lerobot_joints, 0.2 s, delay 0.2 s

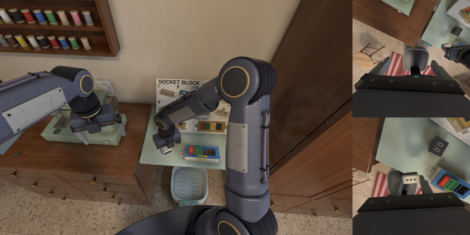R joints -14 40 4 109 -34 41 33, 448 -92 886, 0 1 -100, 20 -98 -1, 43. L joints -31 17 -9 97 -17 74 28, 438 122 1094, 0 0 -100, 0 -100 0, 110. Torso joints 534. Base. Camera 81 -22 1547, 62 -19 -76, -28 -96 1
{"right_j1.pos": -13.8, "right_j2.pos": 40.1, "right_j3.pos": 4.3, "right_j4.pos": 108.7, "right_j5.pos": -34.4, "right_j6.pos": 41.3, "right_j7.pos": 33.4, "right_grip.pos": 39, "left_j1.pos": -31.3, "left_j2.pos": 16.9, "left_j3.pos": -8.9, "left_j4.pos": 97.2, "left_j5.pos": -17.0, "left_j6.pos": 73.6, "left_j7.pos": 28.2, "left_grip.pos": 100, "t1.pos": 534.0, "forward.pos": 0.0, "left.pos": 0.0, "turn_left.pos": 0.0}

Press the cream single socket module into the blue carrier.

{"right_j1.pos": 0.4, "right_j2.pos": 29.0, "right_j3.pos": 10.0, "right_j4.pos": 118.9, "right_j5.pos": -39.1, "right_j6.pos": 41.5, "right_j7.pos": 1.5, "right_grip.pos": 31, "left_j1.pos": -31.3, "left_j2.pos": 16.9, "left_j3.pos": -8.9, "left_j4.pos": 97.2, "left_j5.pos": -17.0, "left_j6.pos": 73.6, "left_j7.pos": 28.2, "left_grip.pos": 100, "t1.pos": 534.0, "forward.pos": 0.0, "left.pos": 0.0, "turn_left.pos": 0.0}
